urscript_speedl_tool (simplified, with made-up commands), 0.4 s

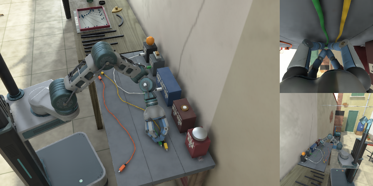R 90 966 651, 21 63 -75, 80 -55 -24, 10, tips 0 -19 156, 18 0 156, 0 9 152, -10 0 152. Camera 990, 0 71 70, 100 0 0

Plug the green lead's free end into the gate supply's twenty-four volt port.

speedl(in_tool([-0.009, 0.009, -0.011, 0.00, 0.00, 0.00]), a=5)
rq_move(255)
set_thumb([0.000, 0.007, -0.005])
set_index([-0.009, 0.000, -0.008])
set_middle([0.000, -0.009, -0.006])
set_ring([0.009, 0.000, -0.006])
